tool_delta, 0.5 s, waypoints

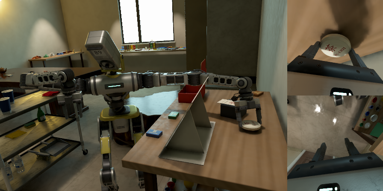R -388 389 1007, 0 100 0, 100 0 10, 60. L 500 502 997, 4 94 -34, 99 0 14, 93. Base. Camera 537, -2 30 96, 100 8 0

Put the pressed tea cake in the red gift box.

R500500500 L449439338500500500495 B500500500
